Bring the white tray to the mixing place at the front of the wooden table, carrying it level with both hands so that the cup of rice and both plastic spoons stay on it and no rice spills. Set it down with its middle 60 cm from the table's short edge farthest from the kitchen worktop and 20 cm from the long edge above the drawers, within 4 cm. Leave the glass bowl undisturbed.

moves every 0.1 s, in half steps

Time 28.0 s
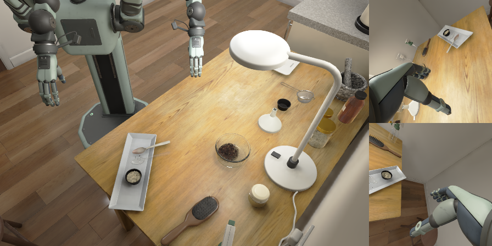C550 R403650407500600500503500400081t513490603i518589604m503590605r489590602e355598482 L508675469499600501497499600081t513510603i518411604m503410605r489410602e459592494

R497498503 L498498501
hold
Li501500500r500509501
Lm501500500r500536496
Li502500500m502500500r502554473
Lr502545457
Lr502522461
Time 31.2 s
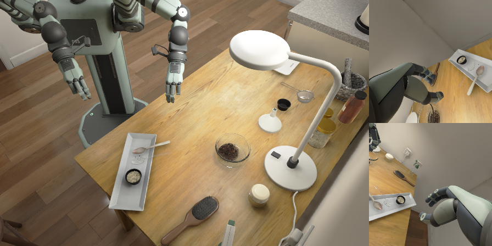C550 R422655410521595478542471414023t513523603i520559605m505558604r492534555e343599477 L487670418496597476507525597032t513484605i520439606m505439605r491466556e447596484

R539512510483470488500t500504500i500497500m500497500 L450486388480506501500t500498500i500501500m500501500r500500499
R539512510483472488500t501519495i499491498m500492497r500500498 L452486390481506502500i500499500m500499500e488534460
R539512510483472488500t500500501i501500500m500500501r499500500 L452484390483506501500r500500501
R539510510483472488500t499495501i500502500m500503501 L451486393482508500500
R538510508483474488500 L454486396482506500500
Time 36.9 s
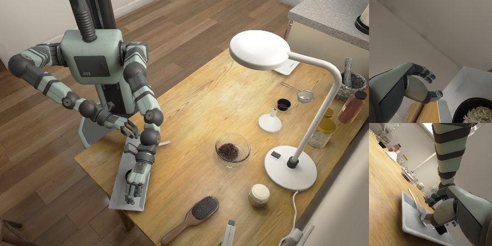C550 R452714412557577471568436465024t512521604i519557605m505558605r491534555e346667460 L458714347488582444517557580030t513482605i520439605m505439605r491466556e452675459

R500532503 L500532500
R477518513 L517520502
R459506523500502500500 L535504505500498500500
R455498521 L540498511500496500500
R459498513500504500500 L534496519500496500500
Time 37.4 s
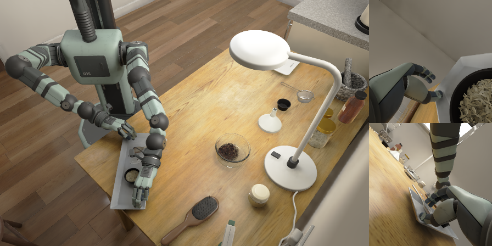C550 R446718415557577470568436465024t512521604i519557605m505558605r491534555e342666460 L464718348488582444516557580030t513482605i520439605m505439605r491466556e456679458

R458500498500506500500 L534498526500496500500
R457500488500506500500 L535498531499494498500
R454500481500506500500 L538498534499494498500t499501500
R453500477500506500500 L537498537500494500500
R450500471500506500500e465508498 L541500544500494500500
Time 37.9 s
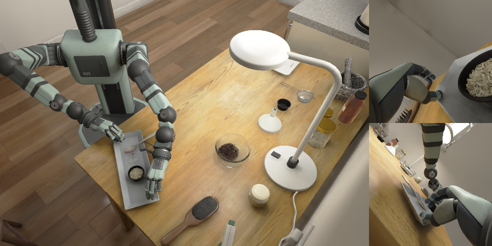C550 R435718412555577467566436461023t512522604i519557605m505558605r491534555e334665460 L474718355491582443513558581029t513481604i520439605m505439605r491466556e456672461

R452498467500506500500t500498501e466512497 L540500550500494500500
R456500461500508500500 L534498555502494499500
R460500458500508500500 L531498557502494499500t499502500
R465500454500508500500 L526498561500494500500
R470500450500508500500t500496500 L523500564500492500500
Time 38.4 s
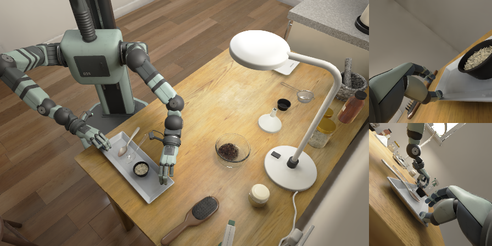C550 R424718401553577464563436457022t513523605i519557605m505558605r491534555e327667460 L484718369495582443508558581029t513481604i520439605m505439605r491466556e455663466

R476500448500508500500 L518500563500492500500t499502500e484474513
R481500448500508500500t499496500 L512500562500494500500
R488500448500508500500 L506500562500494500500t499503500
R494500451500508500500t497495501 L502500560500494500500t499503501
R497500456500506500500 L500500557500496500500
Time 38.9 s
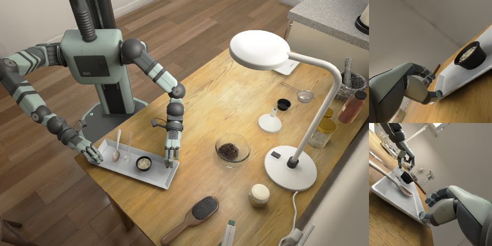C550 R420718387551577461560436452023t514522604i519557605m505558605r491534555e329670458 L487718385498582442503558582029t513481604i520439605m505439605r491466556e451655470

R500500459497506500500 L496500552500496500500t499503501
R505500462497506500500 L493500545502496499500t499504500
R506500467500506500500t497496500 L492500538502496499500
R505500475 L492500532
R506498482500502500500 L493498526500498500500
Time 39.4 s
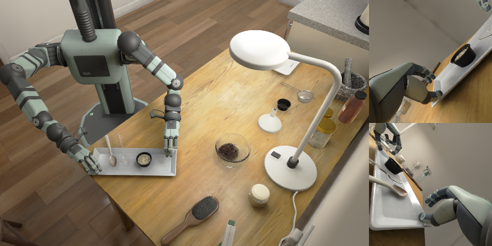C550 R421718377549577458558436450025t513521604i519557605m505558605r491534555e335674456 L485718396501582443500557582030t513482604i520439605m505439605r491466556e448650474

R506490492 L492488512
R505478503 L493478501t499503500
R501462507t500500501 L496462495t499500500
R498454507t501503500 L499454498t500498500
R497468505 L498468501
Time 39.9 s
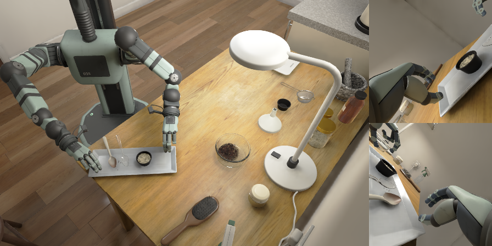C550 R422712377548577458558436449027t511518605i519557605m505558605r491534555e336671457 L485712397501582443500557582032t512484604i520439605m505439605r491466556e446647477

Rt502503499 L498488501t501498500
R500498500
R500498500
R498498504 L500498503501498502500
R495496507499496498500 L501496502503490507500
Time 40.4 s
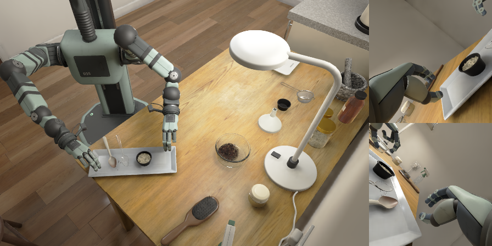C550 R422711377548577458558436449024t513521604i519557605m505558605r491534555e336671457 L485710397501582443499557582031t513482605i520439605m505439605r491466556e445646478

R492494509499492498500 L503494497509480514500
R487496513499486498500 L506494492514468520500
R487496516499482498500 L510492490517458525500e446504500
R484498518499478496500 L511492488520450530500e457500504
R482498520499476496500 L513494487522446534500e478496508
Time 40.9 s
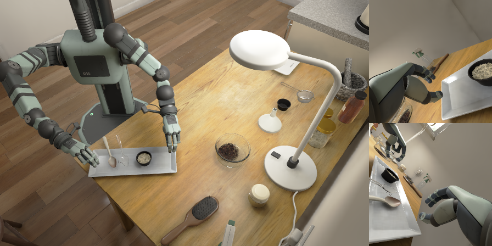C550 R420710379554576463562435457024t513521604i519557605m505558605r491534555e331672457 L487710395500588453469545584031t513482605i520439605m505439605r491466556e435645480

R482500520497474497500 L516496487525442537500
R484500521497474497500 L517498486526438538500
R482502522499474496500 L519502485527436540500
R482502522499472496500 L518502488527438540500
R484504521497474497500 L517504489526440538500
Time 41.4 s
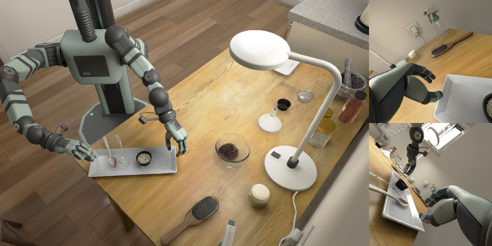C550 R415710386565573478568431475024t513521604i519557605m505558605r491534555e326678455 L491710391486596475416502554031t513482605i520439605m505439605r491466556e438647477

R485504520497476497500 L517506489526442535500
R488504520499478498500 L515508490524448532500
R488506517500480497500 L515508493520456528500
R490504516500482497500 L512506496516464523500
R492506512499488498500 L506504498512472518500
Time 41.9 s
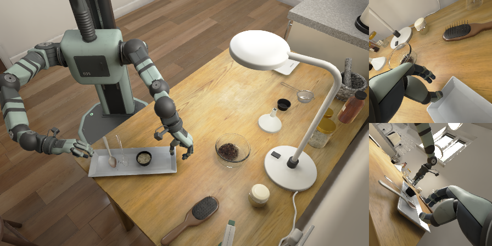C550 R412712390570571490570430489024t513521604i519557605m505558605r491534555e325685454 L495712388469594484405470510031t513482605i520439605m505439605r491466556e455657469

R495502507499494498500 L503502500
L500500503503496503500
hold
hold
R496518495500496500500 L490518503499496498500
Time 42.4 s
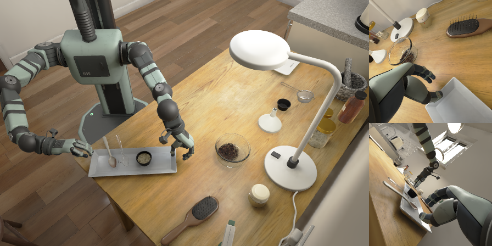C550 R412712391570571491570429491024t513521604i519557605m505558605r491534555e325686453 L495712388466593485406466502031t513482605i520439605m505439605r491466556e458660468

R495536491500492500500 L482538507499494498500
R497544493 L483542504
R500534500500498500500 L490534503
R501518504 L495518504
L498504504
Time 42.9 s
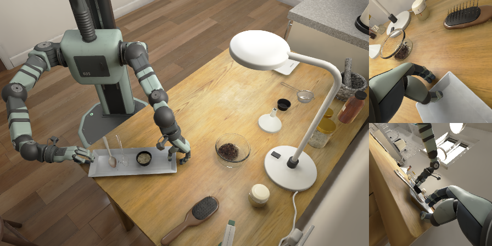C550 R411720389571571494570429494022t513524604i519557605m505558605r491534555e329695452 L492721389467593484406466500031t513482605i520439605m505439605r491466556e454660467

Rt500496501
hold
Rt500495501
Rt500494501
Rt500493502
L501498502
Rt500492502
hold
Rt500491501
hold
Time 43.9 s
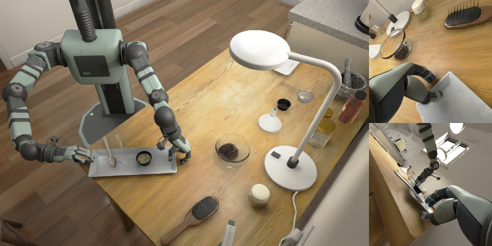C550 R411720389571571494570429494022t513524604i519557605m505558605r491534555e329695452 L492721389467593484406466500031t513482605i520439605m505439605r491466556e455660467

R508502504t500500501i500498500m500497500 L493500501t500497500i500504500m500503500
R517500505t500502500i500497500m500495500 L483502501t500495500i500505500m500505500
R522500505t500503500 L477502500t500495500i500505500
R522498505t500502500i500497500m500496500 L477500500t500495500i500504500m500505500
R517498505t500501500i500501500m500499500 L483498501t500497499m500501499
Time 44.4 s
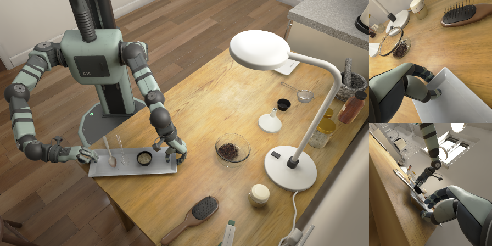C550 R416720389570571494571429494016t513525604i519554605m505553605r491534555e331695451 L488722388467593484406467500020t513477605i520443606m505444605r491466556e452659467

Rt501510497i500497499m500496498r500500499 Lt501489497i499507498m500505498r500500498
Rt502519493i499493498m500493496r500500497 Lt502482493i499511496m500508496
Rt502523491i499490497m500491496 L497496503t502481493i499512496m500509497r500500497
Rt502517493i499493498 Li499509497m500507497
Rt501510496i500498499r500500498 Lt500498500i499506499m500504500r500500498
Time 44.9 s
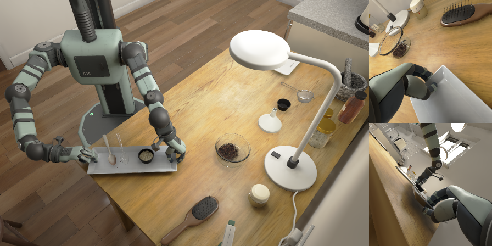C550 R416720389570571494570429494000t513535602i519547603m506549603r491534552e332695451 L488722388467593484406466500000t514461599i520449604m506449603r491466553e452659467

Rt501509497i500499500m499494498r500500498 Lt499501501i499505499m499503500r500500498
Rt500507498i500501501m499496499r500500498 Lt499504502i499504499m499502500r500500498
Rt501511495i500499500m499495498r500500498 Lt500500501i499506498m500503498r500500498
R501496504t503519491i499495498m499492496r500501498 Lt501491496i499511496m500507496r500500498
R501492504i499494497r500501498 L496494501500500500500t502488494i499512496m500508496r500499498
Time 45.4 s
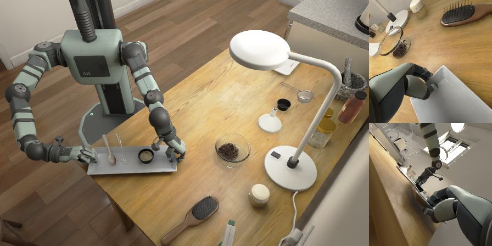C550 R416720389570571494570429494000t513534602i519546603m505548603r491534550e332695451 L488722388467593484406466500001t514462601i520449605m505450603r491466550e452659467

R501486504t503520491i499494498m500490496 L497486503t502486493i498514495m499510496r500499498
R501478504t503520490r500501498 L495476504t501488494
R501468504502500499500t503521490 L495466504502500499500i497514495m499510496r500499498
R501468504i500494498r500501499 L496466501
Rt503522489 L496480501r500499499
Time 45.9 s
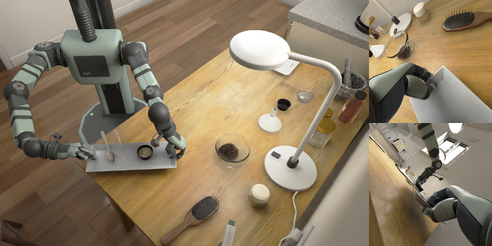C550 R416715389571570495570429493000t513534603i519545603m505546603r491535547e332692452 L488715388467593484406466499000t514461600i519450605m504451604r491464547e453658468

R501494504501498502500
hold
R501496504500500500500
hold
hold
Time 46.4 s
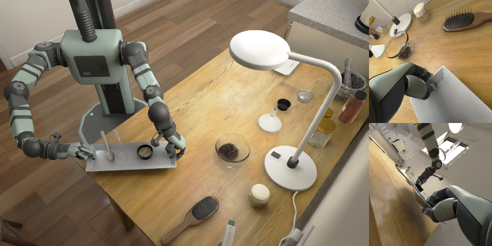C550 R416715389571571495570429493000t513534603i519545603m505546603r491536547e332692452 L488715388467593484406466499000t514461600i519450605m504451604r491464547e453658468

hold
Re499506498
Re490508498
hold
R501498504e490510500
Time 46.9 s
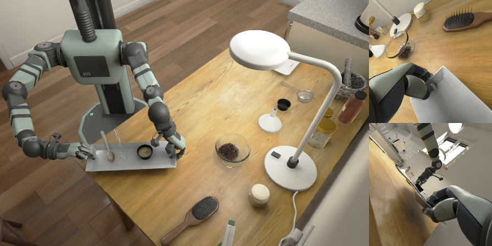C550 R416715389571570495570429493000t513534603i519545603m505546603r491536547e330693452 L488715388467593485406466499000t514461600i519450605m504451604r491464547e453658468

R503498503e489514499
Re493514498
R502498509 L495498507
R502498519e486504501 L495498517
R502496532498500501500 L498496530
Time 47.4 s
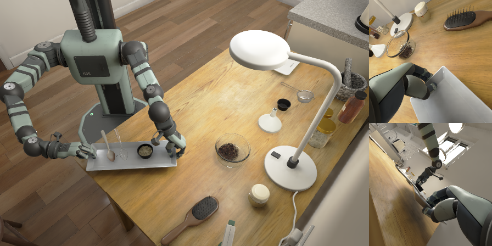C550 R416715391571570495570429493000t513534603i519544603m505546603r491536547e325694452 L488715390467593485406466499000t514461600i519450605m504451604r491464547e452657469

R505494545 L501494543497500500500
R510494554497500500500 L506496552
R516494561497500500500 L511496561497500500500
R521494568 L516496567
R527494574t504523489r500501500 L521494573e481468534
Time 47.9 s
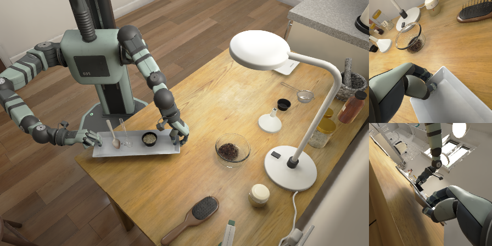C550 R420714406571570494570429494000t513534603i519544603m505546603r491536547e316690455 L492715405466593483406466500000t514461600i519450605m504451604r491464547e449646478

R530494578 L525494578
R534494583 L530496581
R539494587e497492503 L534496583
R545496587 L540496584
R551496585 L544496586
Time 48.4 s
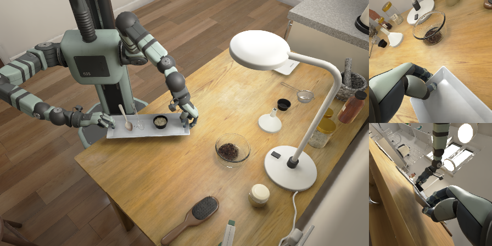C550 R429714427571570494570429494000t513534603i520545603m505546603r491537547e313687456 L501714426466593483406466500000t514461600i519450605m504451604r491464547e447639488

R558496584 L551498585
R563496583 L557498583
R567496579 L560500577
R572496576e560496488 L563500575
R576498572e568500489 L570500570t501488495m500510495
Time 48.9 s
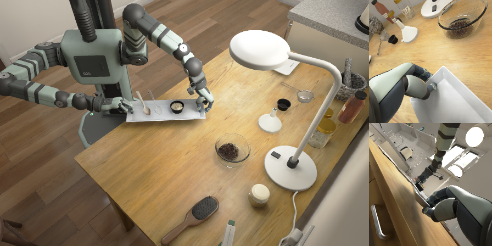C550 R446713446571571494570429494000t513534603i519544603m505546603r491537547e324684454 L518713445466593483406466500000t514461600i519450605m504451604r491464547e453635495

R578498568e578500491 L571500566
R582500562 L575502560
R584498556t504523487 L577500556
R583500548 L576502549
R582498544 L574502543
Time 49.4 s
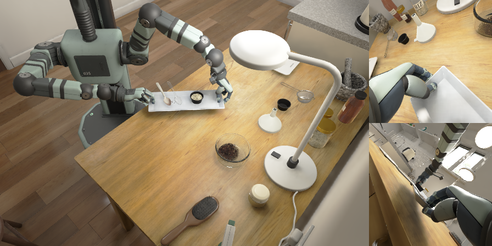C550 R467714460570571494571429495000t513534603i519544603m505546603r491537547e344683453 L539714459466593483406466500000t513461601i519449605m505451604r491464547e467636499

R580498541 L573502539
R577498535e581514517 L569500534
R572500529 L565502529
R566500524 L559502525
R559502519 L552504520
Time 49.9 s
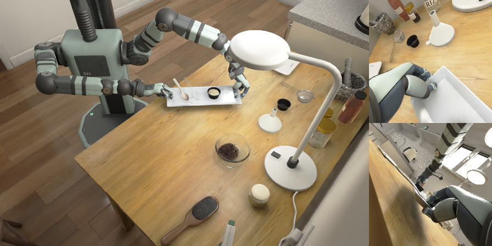C550 R486715468571571494570429495000t513534603i519544603m505546603r491537547e363686458 L558715466466593483406466500000t514461601i519449605m505451604r491464547e482643502

R551506515 L544508513
R540512508 L535514508
R529518504e532534510 L524520504
R517520502 L510522502
R506520501 L498520501
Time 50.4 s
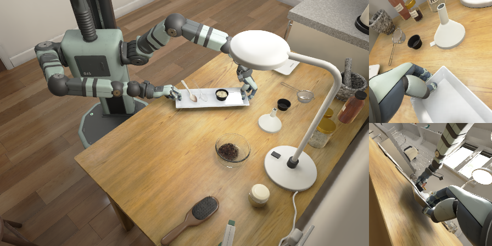C550 R493719469571571494570429495000t513534603i519544603m505546603r491537547e372691461 L566720468466593483406466500000t514461601i519449605m505451604r491464547e490649503

R501516502 L494516502
R501510504 L494514502
R503504503
R501500502
hold
